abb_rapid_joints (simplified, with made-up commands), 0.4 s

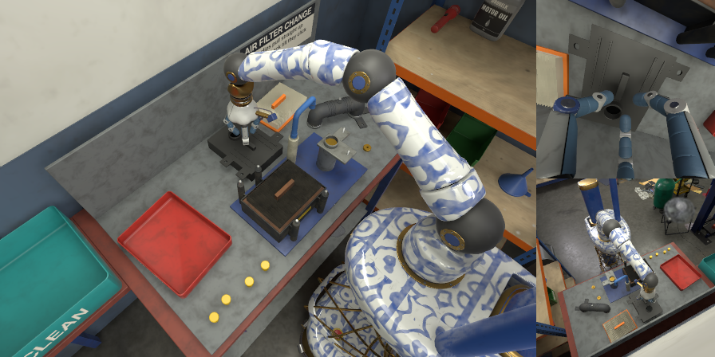R joints 9 57 23 64 -22 63 -66, 659 25 938, 0 -2 -100, 16 99 -1, 34, tips 0 -28 145, 18 10 144, -23 13 145. Torso joints 589. Base. Camera 160 459 1725, 36 -39 -85, -73 -69 1
MoveAbsJ [8.7,56.9,22.7,63.7,-22.3,63.1,-66.2], v10, fine, tool0;
g_MoveTo 34.0;
Set_thumb [0.0,-28.0,145.1];
Set_index [17.7,10.3,144.2];
Set_middle [-23.2,12.8,144.6];
Set_torso [588.7];
Set_base [0.0,0.0,0.0];

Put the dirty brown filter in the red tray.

MoveAbsJ [9.0,49.8,21.9,70.4,-19.2,63.0,-49.8], v150, fine, tool0;
g_MoveTo 34.2;
Set_thumb [0.0,-25.5,145.6];
Set_index [18.1,10.3,145.0];
Set_middle [-20.3,11.3,145.3];
Set_torso [587.6];
Set_base [0.0,-0.1,0.0];
